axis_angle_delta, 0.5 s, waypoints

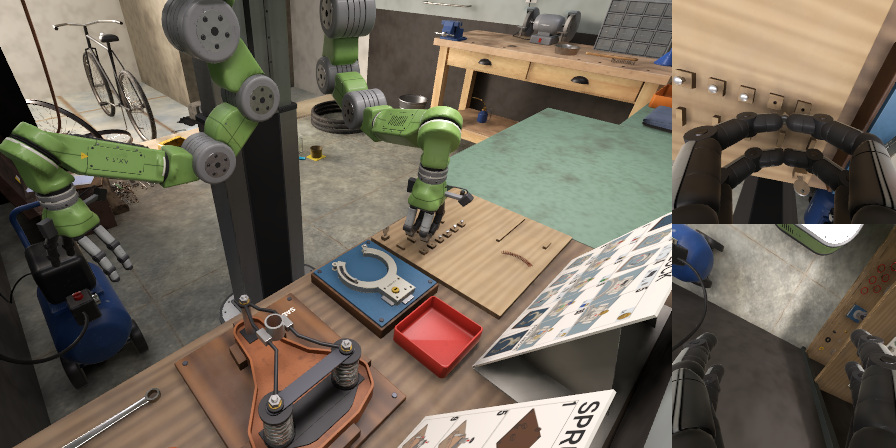R 69 -525 845, 0 0 -100, 87 50 0, 126, tips 18 -74 147, 18 74 147, -18 74 147, -18 -74 147. L 477 64 843, 1 0 -100, 22 -97 0, 2, tips 19 9 131, 18 -9 131, -18 -6 129, -18 6 129. Base. Camera 838 -564 1365, -59 57 -58, 69 72 1

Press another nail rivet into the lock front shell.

right position: 0.0 -0.1 0.0
left position: -5.8 -15.8 2.7; rotation: 0.00 0.02 -1.00 21.9; gripper: 0.0; thumb: 0.0 -0.3 -0.2; index: 0.0 0.5 -0.3; middle: 0.0 0.3 -0.2; ring: 0.0 -0.3 -0.2
base: 0.0 0.0 0.0
